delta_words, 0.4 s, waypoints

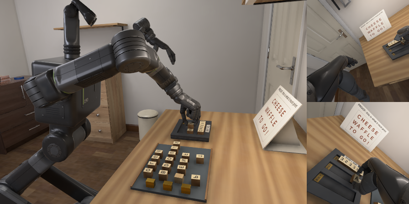R 143 349 848, 0 100 0, 95 0 -31, 11, tips 15 28 124, 15 63 126, 7 45 64, -10 43 57, -22 41 52. L 42 123 1175, 0 100 0, -99 0 14, 96, tips 15 12 123, 21 -106 124, 4 -106 125, -13 -107 122, -28 -104 102. Base. Camera 406, -1 28 96, 100 5 0

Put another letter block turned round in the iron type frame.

R down 18 near 2 tipaway 0 close 11t500505499i501495499m500499503r500499502l501499502 L right 0 tipaway 0 B500500500
